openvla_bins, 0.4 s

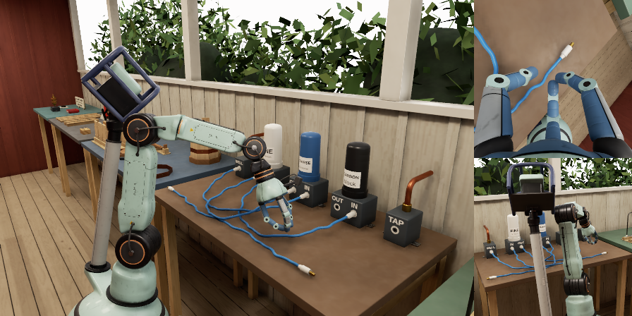R 140 207 1036, 35 94 -5, -60 18 -78, 18, tips 0 -36 147, 12 6 147, -2 2 143. Base. Camera 607, -2 -96 -29

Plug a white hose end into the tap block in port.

115 154 92 129 165 140 33 128 128 128 128 128 128 128 128 128 128 128 128
